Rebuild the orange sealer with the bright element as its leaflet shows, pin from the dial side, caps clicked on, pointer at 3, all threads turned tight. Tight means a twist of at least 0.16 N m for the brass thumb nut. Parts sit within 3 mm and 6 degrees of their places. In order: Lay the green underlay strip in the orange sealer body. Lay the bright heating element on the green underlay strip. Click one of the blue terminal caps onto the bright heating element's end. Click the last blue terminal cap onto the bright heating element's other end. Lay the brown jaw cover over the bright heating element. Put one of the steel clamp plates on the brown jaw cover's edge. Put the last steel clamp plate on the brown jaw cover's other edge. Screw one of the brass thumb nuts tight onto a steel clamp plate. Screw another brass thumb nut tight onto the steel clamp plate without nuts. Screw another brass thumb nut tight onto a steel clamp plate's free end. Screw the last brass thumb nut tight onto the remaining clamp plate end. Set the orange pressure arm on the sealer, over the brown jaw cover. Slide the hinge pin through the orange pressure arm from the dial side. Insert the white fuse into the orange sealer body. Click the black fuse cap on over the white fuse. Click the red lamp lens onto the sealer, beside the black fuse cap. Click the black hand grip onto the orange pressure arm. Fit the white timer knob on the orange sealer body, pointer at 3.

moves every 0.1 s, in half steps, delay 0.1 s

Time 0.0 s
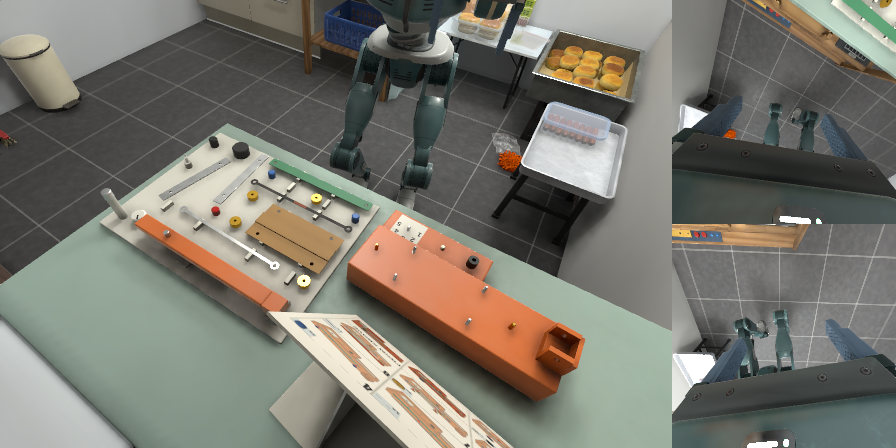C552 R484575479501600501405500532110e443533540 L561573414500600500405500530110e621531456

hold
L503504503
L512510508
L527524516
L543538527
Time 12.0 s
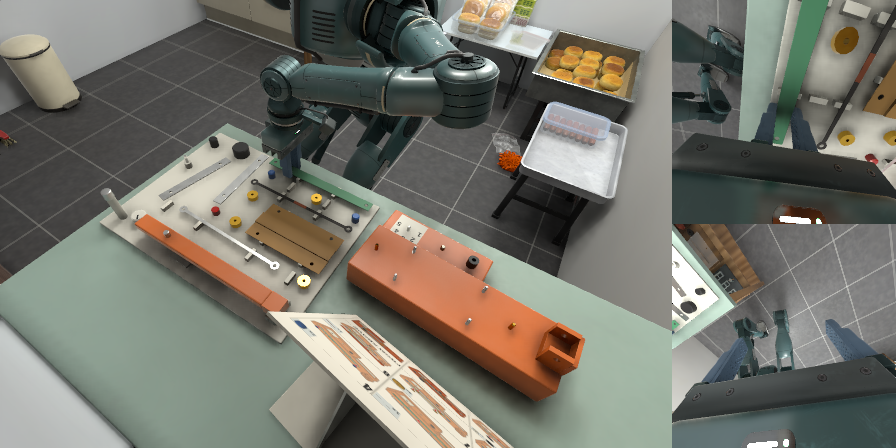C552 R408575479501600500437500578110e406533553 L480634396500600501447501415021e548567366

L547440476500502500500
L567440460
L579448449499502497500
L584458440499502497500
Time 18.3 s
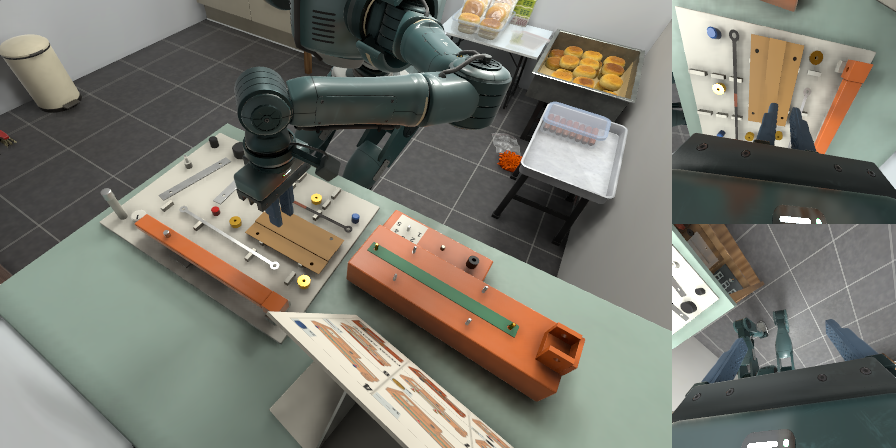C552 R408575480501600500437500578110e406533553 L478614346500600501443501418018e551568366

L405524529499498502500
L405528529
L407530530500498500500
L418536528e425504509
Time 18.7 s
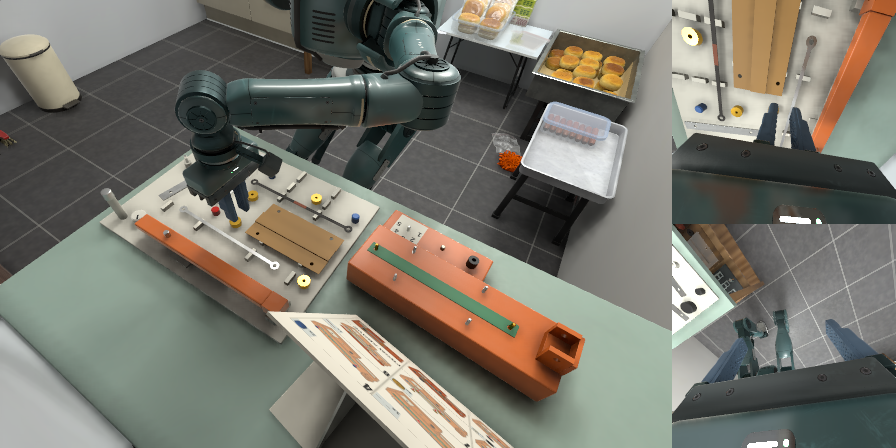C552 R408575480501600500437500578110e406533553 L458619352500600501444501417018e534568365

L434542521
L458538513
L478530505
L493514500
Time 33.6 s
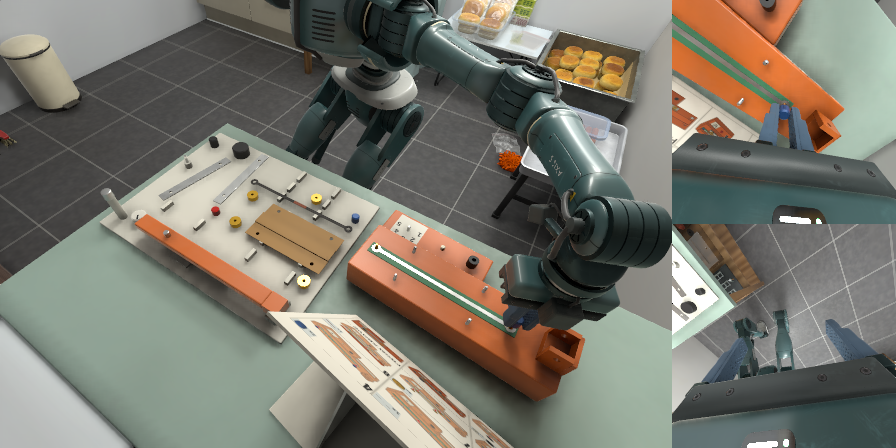C552 R408575479501600500437500578110e406532553 L567619301499600500598501480015e576575374

L500520500
L500522500
L500520500
L500524500
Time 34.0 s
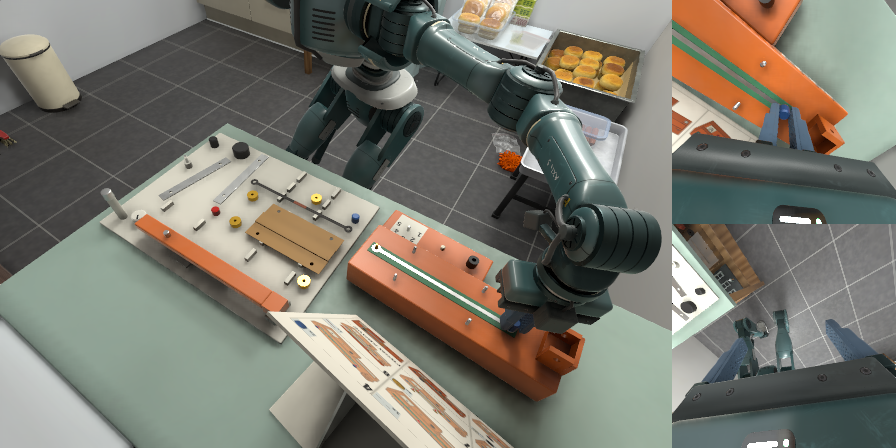C552 R408575480501600500437501578110e406532553 L567621301499600499598501480015e577576375

L501528498
hold
hold
hold
L500512500
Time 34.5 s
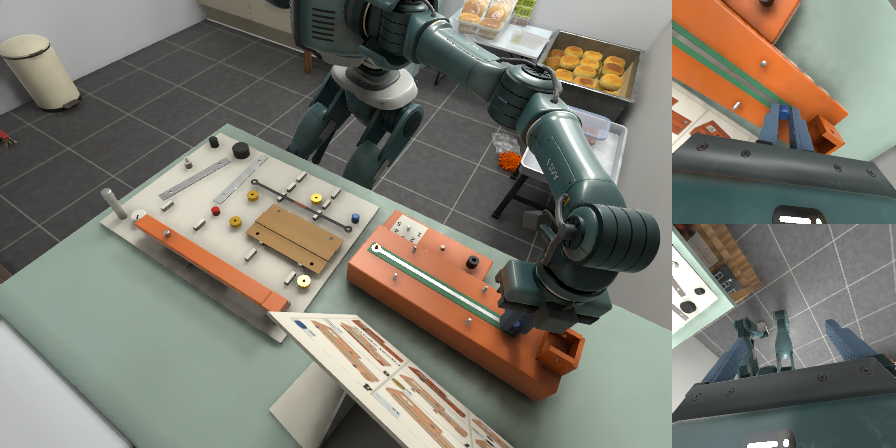C552 R408575480501600500437501578110e406532553 L567622301498600499598501480015e577576375

L500500500
L500498500
hold
hold
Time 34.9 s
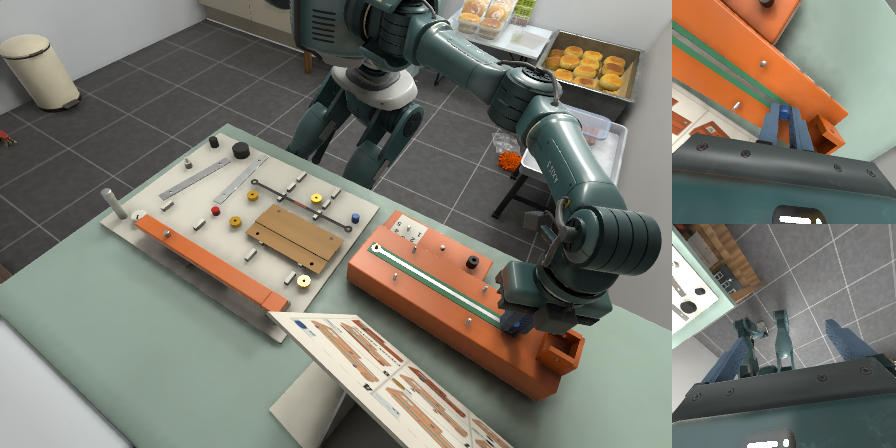C552 R408575479501600500437500578110e406533553 L567622301499600500598501480015e576576375

hold
L500498500500500500511
hold
hold
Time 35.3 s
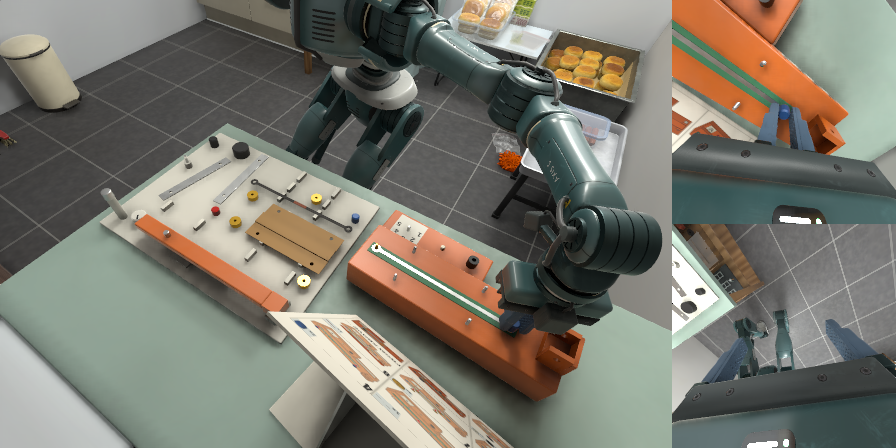C552 R408575479501600500437500578110e406532553 L567621301498600500598502480021e577576375

hold
L499494502
L499482502
L488470511
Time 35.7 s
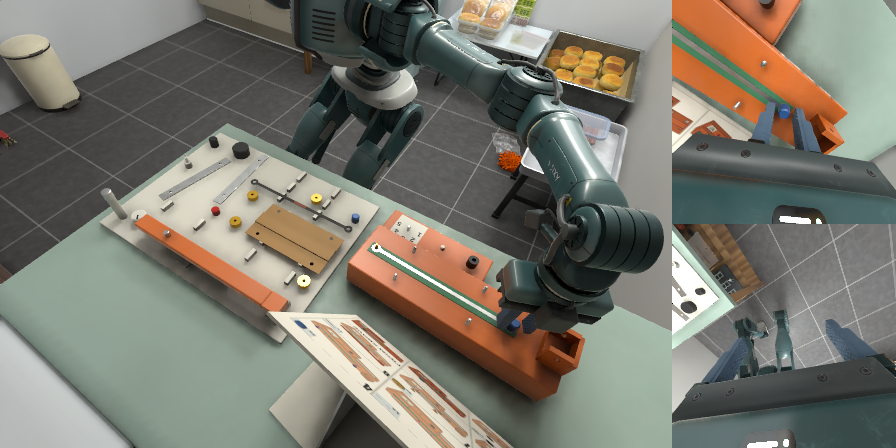C552 R408575479501600500437500578110e406532553 L567620301499600500598501480026e577576375

L469462533
L454464553500500500503
L442472567
L435486575501500498500
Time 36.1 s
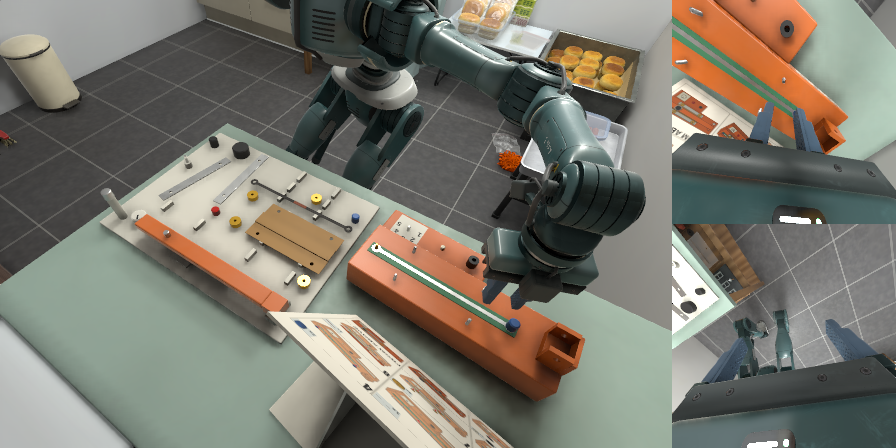C552 R408575480501600500437500578110e406532553 L560613309499600500598501480029e582576378

L432494580
L432500580501498498500
L431504581
L431508581
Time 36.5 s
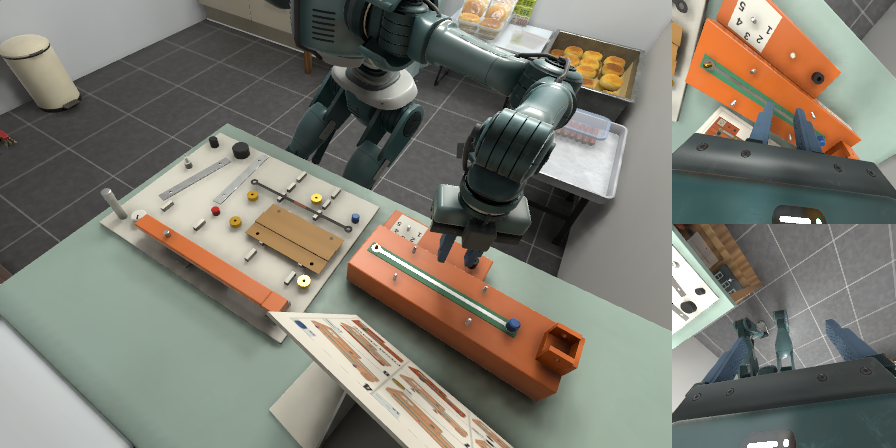C552 R408575480501600500437500578110e406532553 L545612326500600500598500480029e589577383

L432512580
L430518579
L428520577
L430526579
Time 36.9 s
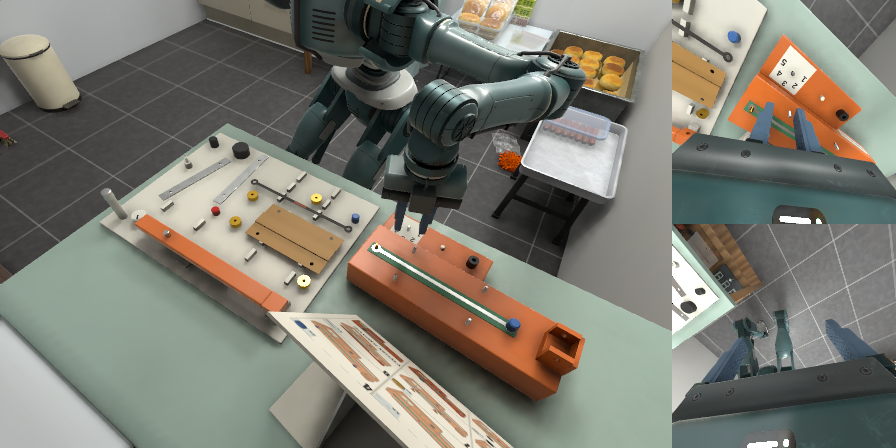C552 R408575480501600500437500578110e406532553 L531615343500600500598500480029e591577385

L431532577
L438538570
L447546559500502500500
L463544543
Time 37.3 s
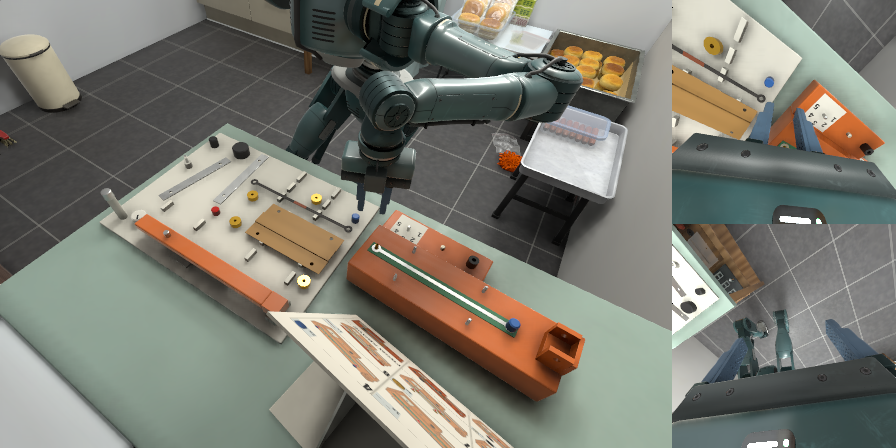C552 R408575480501600500437500578110e406532553 L518622359500600501598500480029e588576383

L482536524
L493522510
L498510503
hold
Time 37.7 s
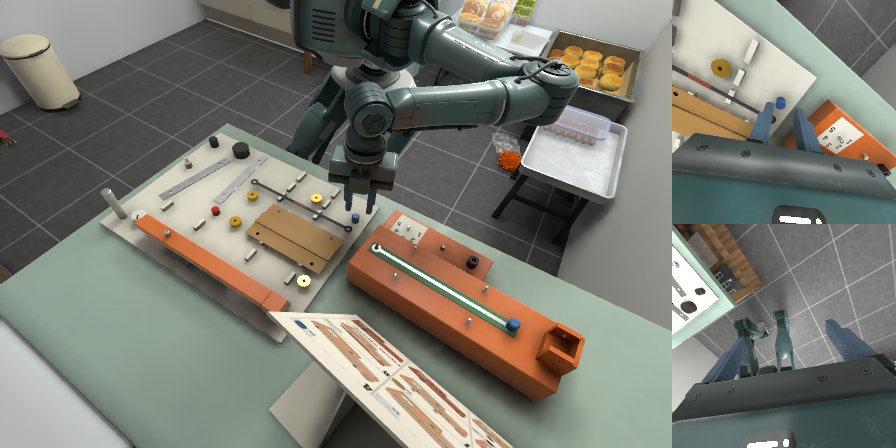C552 R408575479501600500437500578110e406532553 L514628363500600501598500480029e587577382

hold
hold
L497506498
L492514497501500503500
L492524497
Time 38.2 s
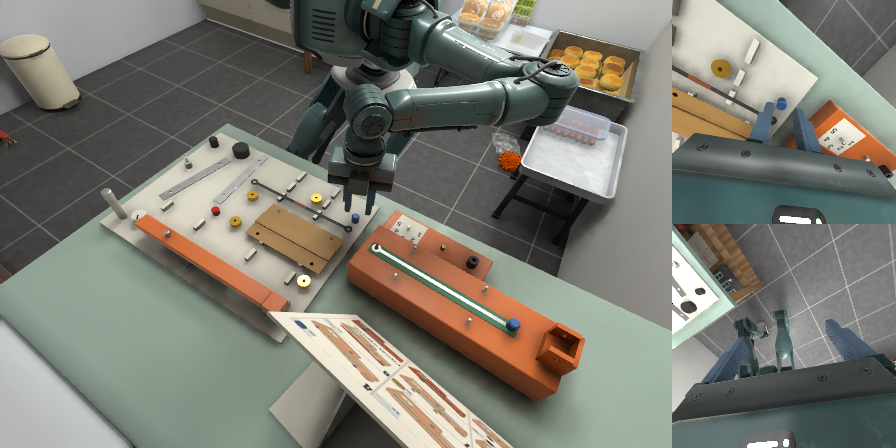C552 R408575480501600500437500578110e406532553 L513629363500600501598500480029e586577382

L497528501
L500526500
L500520500
L500512500
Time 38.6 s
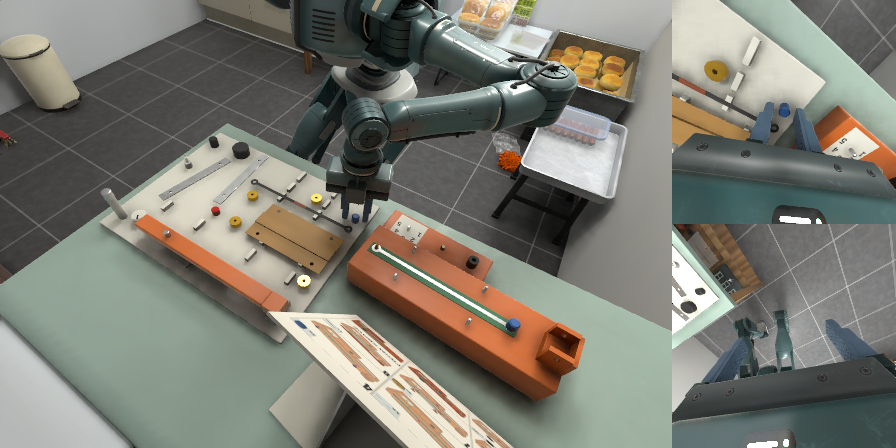C552 R408575480501600500437500578110e406532553 L513635363499600501598501480029e586577381

hold
hold
L500500500500500500471
hold
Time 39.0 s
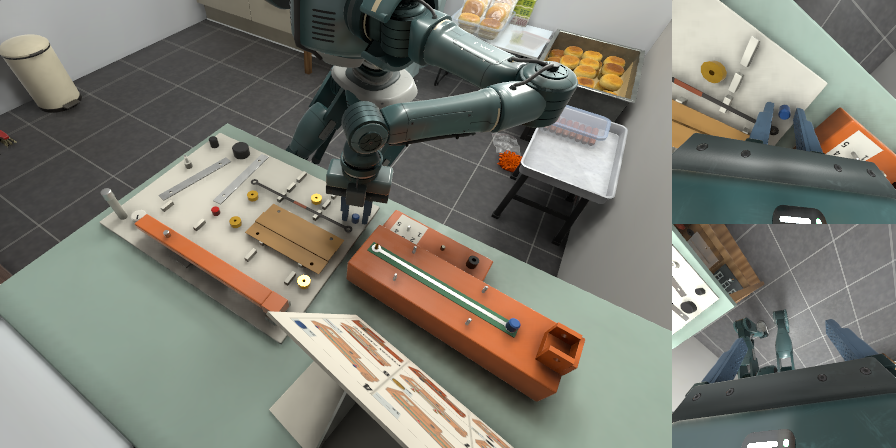C552 R408575480501600500437500578110e406532553 L513636363499600501598501480029e586577381

hold
hold
hold
hold
L500490500
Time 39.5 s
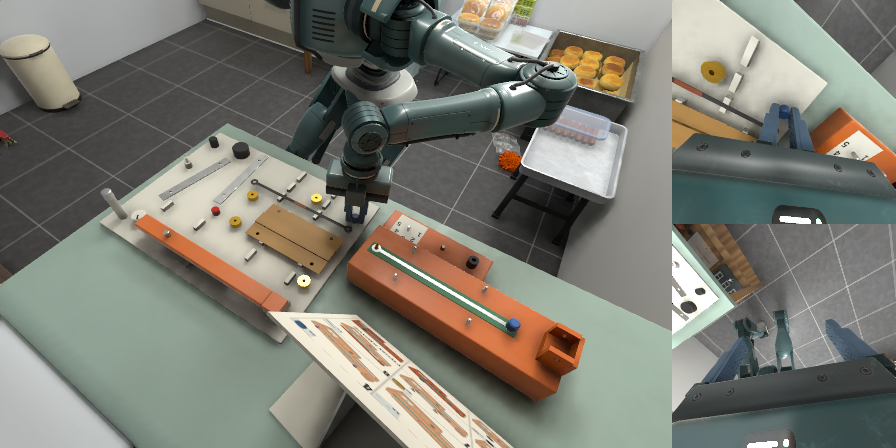C552 R408575480501600500437500578110e406532553 L513636363499600501598501480015e586577381

L501476498
L502454489500510500500
L504436479500522500500
L510432463500538500500
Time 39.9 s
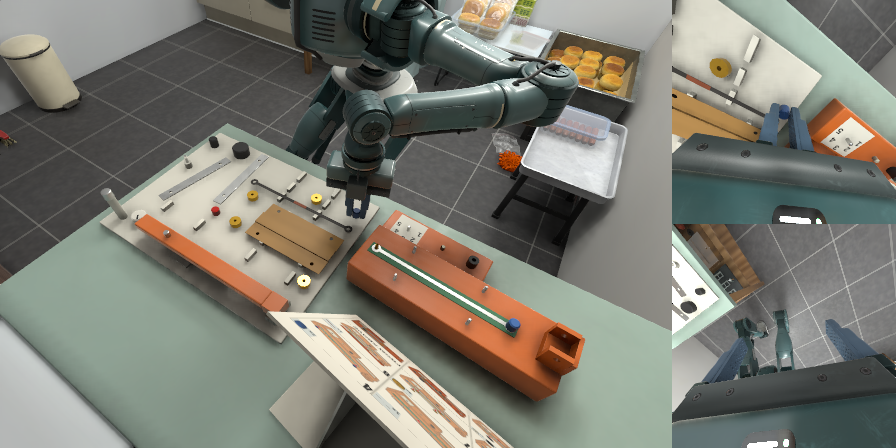C552 R408575480501600500437500578110e406532553 L513629362499600501597501475015e586577381

L514438449500550500500
L515452443498556499500
L514464442498558499500
L514476442498558499500
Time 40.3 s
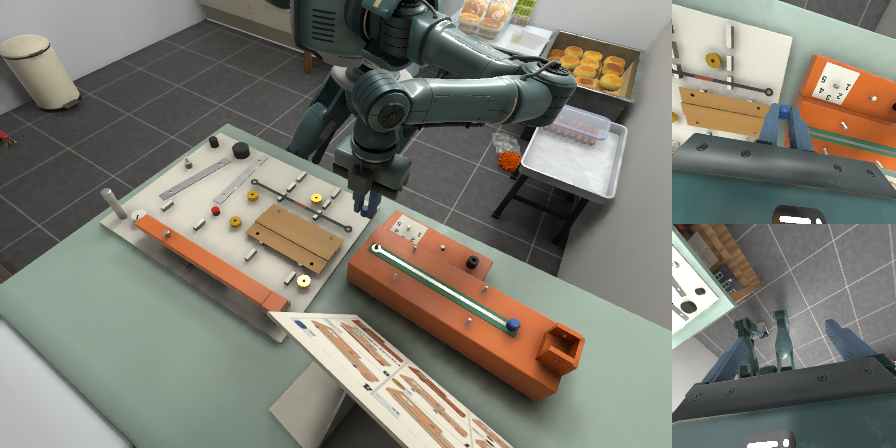C552 R408575480501600500437500578110e406532553 L516617351499600500581501442015e584576380

L515486443500558500500
L515496448500554500500
L513504454498546499500
L507512467498532499500
